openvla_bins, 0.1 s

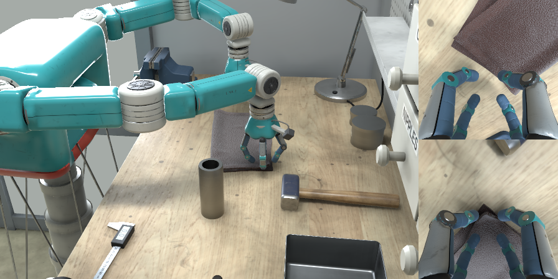R 137 48 1244, 8 85 51, -99 1 14, 41, tips 0 -27 123, 27 0 123, 0 27 123, -27 0 123. L 89 -133 1490, 4 87 50, -11 50 -86, 40, tips 0 27 123, 27 0 123, 0 -27 123, -27 0 123. Camera 696, -4 -87 -50

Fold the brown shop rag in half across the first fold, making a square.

128 122 124 128 128 129 82 128 128 128 128 128 128 128 128 128 128 128 128 128 128 128 128 128 128 81 128 128 128 128 128 128 128 128 128 128 128 128
